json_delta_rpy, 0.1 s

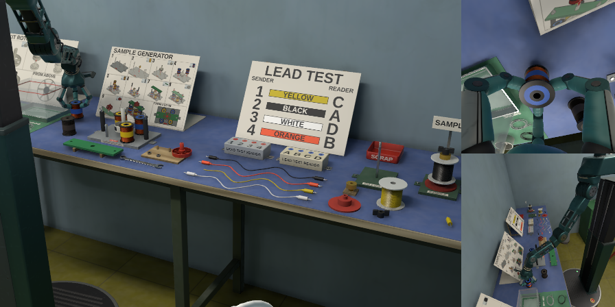R 565 167 58, 0 0 -100, -85 -53 0, 41, tips 0 -31 137, 24 14 137, -23 13 136. Base. Camera -1323 -1158 791, 87 30 -39, 33 -94 0

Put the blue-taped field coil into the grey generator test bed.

{"arm": {"position": {"x": 0.1, "y": -0.3, "z": 14.4}, "rotation": {"roll": 0.0, "pitch": 0.0, "yaw": -0.2}, "grip": 0.17}}
